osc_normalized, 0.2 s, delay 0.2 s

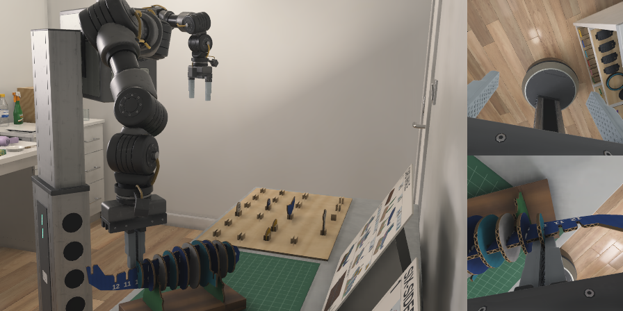R -211 -741 121, 1 0 -100, -100 5 -1, 3. L 500 168 333, 0 0 -100, 0 -100 0, 110. Base. Camera -604 -1583 515, 58 79 -20, 81 -59 3

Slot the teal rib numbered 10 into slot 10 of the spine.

[0.000, 0.000, 0.000, 0.000, 0.000, 0.000, 1.00, 0.000, 0.000, 0.000, 0.000, 0.000, 0.000, -1.00, 0.000, 0.000, 0.000]
